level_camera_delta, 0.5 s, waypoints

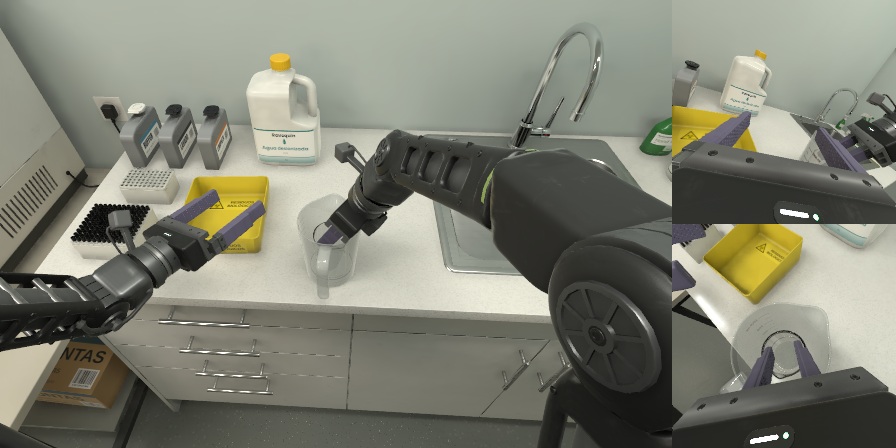R -7 531 467, -38 88 27, 58 0 82, 35. L -183 461 481, 55 7 83, 82 -24 -52, 110. Camera 634, 0 73 68, 100 0 0

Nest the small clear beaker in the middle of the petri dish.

R500502501500500500490 L500500500500500500500
